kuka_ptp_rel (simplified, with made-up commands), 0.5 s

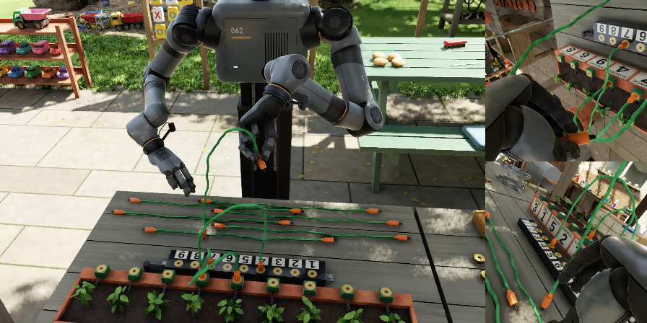R joints -29 38 -3 133 66 -50 -28, 394 -212 138, 11 32 -94, 75 60 29, 46, tips 17 17 124, 26 78 125, 6 80 125, -13 40 66. L joints 29 24 -35 128 21 -82 -66, 565 27 367, 88 13 -47, 7 92 39, 3, tips 16 -36 123, 25 -60 125, 6 -53 124, -14 -43 57. Torso joints 754. Base. Camera 1343 85 879, -82 -10 -56, -10 99 -4

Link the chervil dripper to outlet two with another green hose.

R: PTP_REL {A1 2.58, A2 8.16, A3 -5.93, A4 2.16, A5 -1.53, A6 1.51, A7 -28.44}
R: GRIP(30.6)
R: SET_thumb({thumb_x 0.2, thumb_y 3.7, thumb_z -0.8})
R: SET_index({index_x 0.0, index_y -4.5, index_z -0.9})
R: SET_middle({middle_x 0.0, middle_y -4.9, middle_z -0.1})
R: SET_ring({ring_x 0.2, ring_y -0.4, ring_z 1.3})
L: PTP_REL {A1 -0.06, A2 0.02, A3 -0.02, A4 0.04, A5 -0.04, A6 0.03, A7 0.00}
L: GRIP(0.0)
